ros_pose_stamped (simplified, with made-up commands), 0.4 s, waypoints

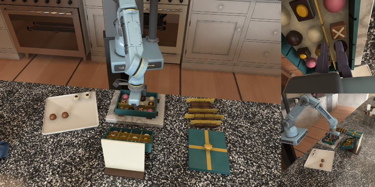R 614 -12 57, 0 0 -100, 96 -27 0, 13. Base. Camera 1369 -103 761, -75 11 -65, 14 99 0
pose: {position: {x: 0.6143, y: -0.0118, z: 0.0568}, orientation: {x: 0.796, y: 0.605, z: -0.002, w: 0.002}}
gripper: {position: 0.0130}
base: {forward: 0.0000, left: 0.0000, turn_left: 0.000}

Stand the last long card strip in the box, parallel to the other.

pose: {position: {x: 0.6192, y: 0.0098, z: 0.0754}, orientation: {x: 0.796, y: 0.605, z: -0.001, w: 0.002}}
base: {forward: 0.0000, left: -0.0002, turn_left: 0.000}
